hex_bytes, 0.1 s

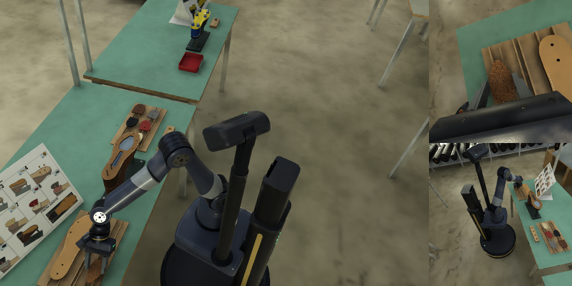R -316 1279 588, -11 87 -48, -97 0 23, 50. Base. Camera 1318, 6 72 69, 100 -8 0

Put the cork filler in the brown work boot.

8318087517C8800864950800800800
